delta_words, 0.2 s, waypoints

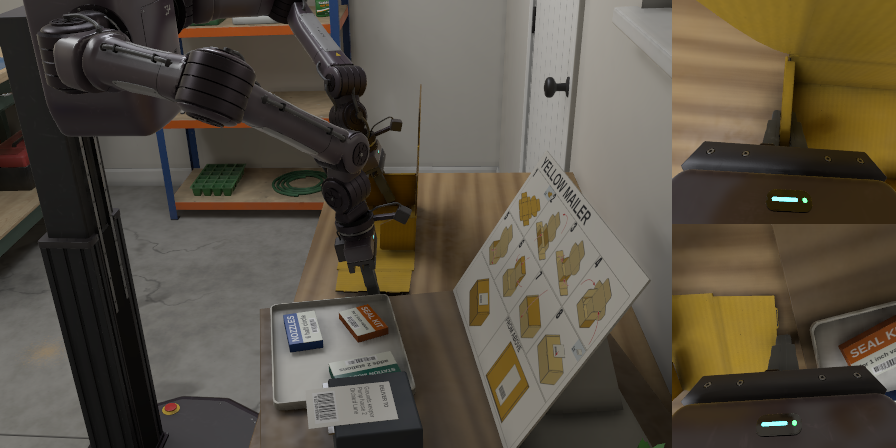R 31 714 1167, 19 98 -1, -8 0 -100, 0. L 86 699 1557, 42 91 -4, -12 2 -99, 10. Base. Camera 728, -2 44 90, 100 5 0

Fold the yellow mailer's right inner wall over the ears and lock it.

R left 1 up 8 away 9 cw 2 tipright 9 L left 1 down 7 tipright 1 close 1 B500500500
